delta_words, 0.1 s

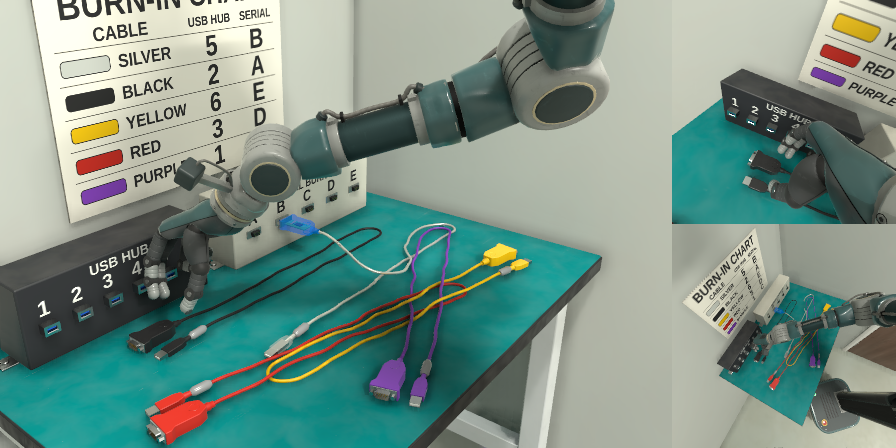R -208 426 756, -22 94 -26, -76 0 65, 40, tips 15 19 124, 23 74 125, 6 74 125, -10 40 66, -22 39 59. Base. Camera 486, 0 40 92, 100 0 0

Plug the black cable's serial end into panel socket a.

R left 3 down 2 tipaway 0t500500500i500500500m500500500r500500500l500500500 B500500500
